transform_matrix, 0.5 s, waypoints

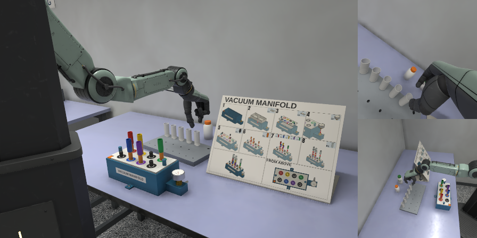R 399 -634 133, 3 -5 -100, 46 -88 6, 21, tips 19 28 149, 20 85 150, 8 52 89, -13 48 80. Base. Camera -722 -107 545, 88 -35 -31, -39 -92 -6
matrix: 0.886 0.462 0.035 0.399 0.463 -0.885 -0.053 -0.634 0.006 0.063 -0.998 0.133; gripper: 0.021; thumb: 0.019 0.028 0.149; index: 0.020 0.085 0.150; middle: 0.008 0.052 0.089; ring: -0.013 0.048 0.080
base: 0.000 0.000 0.000

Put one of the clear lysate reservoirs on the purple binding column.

matrix: 0.894 0.448 0.028 0.399 0.449 -0.891 -0.063 -0.636 -0.003 0.069 -0.998 0.079; index: 0.019 0.084 0.150; middle: 0.008 0.052 0.090
